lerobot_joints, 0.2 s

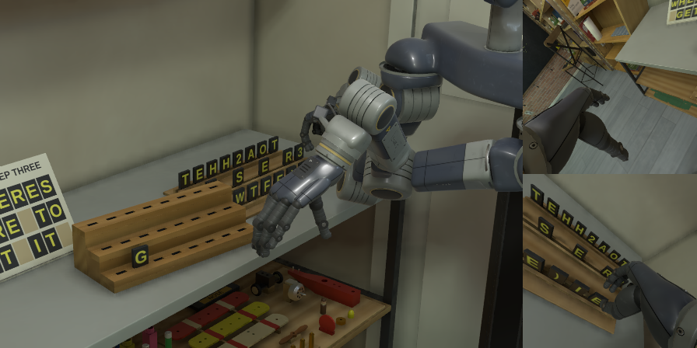R joints 92 37 23 88 18 -95 -45, 27 -696 88, 4 -7 -100, 45 -89 8, 21, tips 15 28 125, 24 65 125, 6 65 126, -10 40 66, -21 39 59. L joints -56 76 53 104 -60 -98 -32, 505 114 261, 0 0 -100, -100 0 0, 96, tips 15 12 123, 21 -106 124, 4 -106 125, -13 -107 122, -28 -104 102. Torso joints 562. Base. Camera 1078 1220 843, -40 -85 -36, -91 42 2
{"right_j1.pos": 92.4, "right_j2.pos": 37.0, "right_j3.pos": 23.2, "right_j4.pos": 88.2, "right_j5.pos": 17.6, "right_j6.pos": -95.0, "right_j7.pos": -45.3, "right_grip.pos": 22, "right_thumb_x.pos": 15.5, "right_thumb_y.pos": 28.4, "right_thumb_z.pos": 124.6, "right_index_x.pos": 24.1, "right_index_y.pos": 64.5, "right_index_z.pos": 125.2, "right_middle_x.pos": 6.3, "right_middle_y.pos": 65.0, "right_middle_z.pos": 125.5, "right_ring_x.pos": -9.5, "right_ring_y.pos": 40.1, "right_ring_z.pos": 65.6, "right_little_x.pos": -21.5, "right_little_y.pos": 38.8, "right_little_z.pos": 59.3, "left_j1.pos": -56.0, "left_j2.pos": 76.4, "left_j3.pos": 53.3, "left_j4.pos": 104.2, "left_j5.pos": -60.0, "left_j6.pos": -98.2, "left_j7.pos": -31.7, "left_grip.pos": 100, "left_thumb_x.pos": 15.1, "left_thumb_y.pos": 12.0, "left_thumb_z.pos": 123.1, "left_index_x.pos": 21.1, "left_index_y.pos": -105.7, "left_index_z.pos": 124.2, "left_middle_x.pos": 4.0, "left_middle_y.pos": -106.2, "left_middle_z.pos": 125.3, "left_ring_x.pos": -12.5, "left_ring_y.pos": -106.9, "left_ring_z.pos": 121.5, "left_little_x.pos": -28.1, "left_little_y.pos": -104.4, "left_little_z.pos": 102.2, "t1.pos": 562.3, "forward.pos": 0.0, "left.pos": 0.0, "turn_left.pos": 0.0}

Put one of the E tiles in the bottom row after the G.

{"right_j1.pos": 91.6, "right_j2.pos": 36.7, "right_j3.pos": 24.3, "right_j4.pos": 88.2, "right_j5.pos": 17.0, "right_j6.pos": -94.5, "right_j7.pos": -46.0, "right_grip.pos": 22, "right_thumb_x.pos": 15.5, "right_thumb_y.pos": 27.6, "right_thumb_z.pos": 124.5, "right_index_x.pos": 24.1, "right_index_y.pos": 64.6, "right_index_z.pos": 125.2, "right_middle_x.pos": 6.3, "right_middle_y.pos": 65.1, "right_middle_z.pos": 125.5, "right_ring_x.pos": -9.6, "right_ring_y.pos": 40.9, "right_ring_z.pos": 64.9, "right_little_x.pos": -20.8, "right_little_y.pos": 39.4, "right_little_z.pos": 59.5, "left_j1.pos": -56.0, "left_j2.pos": 76.5, "left_j3.pos": 53.2, "left_j4.pos": 104.2, "left_j5.pos": -60.1, "left_j6.pos": -98.3, "left_j7.pos": -31.7, "left_grip.pos": 100, "left_thumb_x.pos": 15.1, "left_thumb_y.pos": 12.0, "left_thumb_z.pos": 123.1, "left_index_x.pos": 21.1, "left_index_y.pos": -105.7, "left_index_z.pos": 124.2, "left_middle_x.pos": 4.0, "left_middle_y.pos": -106.2, "left_middle_z.pos": 125.3, "left_ring_x.pos": -12.5, "left_ring_y.pos": -106.9, "left_ring_z.pos": 121.5, "left_little_x.pos": -28.1, "left_little_y.pos": -104.4, "left_little_z.pos": 102.2, "t1.pos": 561.5, "forward.pos": 0.0, "left.pos": 0.0, "turn_left.pos": 0.0}
